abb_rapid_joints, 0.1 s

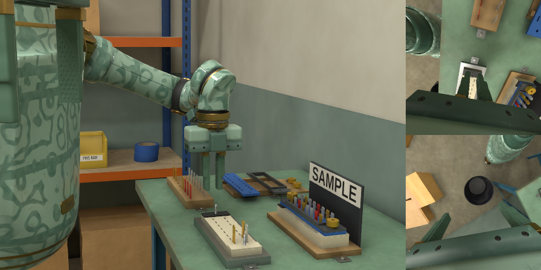R joints 19 136 -15 106 162 -94 29, 341 -483 337, 0 0 -100, 0 100 0, 110. L joints 67 39 -67 120 117 -130 54, 404 153 88, 1 0 -100, 92 40 0, 16. Torso joints 322. Base. Camera 528 -878 384, -14 97 -18, 99 14 1
T_ROB_R: MoveAbsJ [18.6,135.8,-15.4,106.1,162.1,-94.3,28.9], vmax, fine, tool0;
T_ROB_R: g_MoveTo 110.0;
T_ROB_L: MoveAbsJ [66.7,39.0,-66.7,119.7,116.9,-129.8,53.5], vmax, fine, tool0;
T_ROB_L: g_MoveTo 15.5;
Set_torso [322.4];
Set_base [0.0,0.0,0.0];

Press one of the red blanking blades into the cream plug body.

T_ROB_R: MoveAbsJ [18.6,135.9,-15.4,106.2,162.0,-94.3,29.0], vmax, fine, tool0;
T_ROB_L: MoveAbsJ [63.1,48.7,-63.9,126.8,117.2,-127.9,49.9], vmax, fine, tool0;
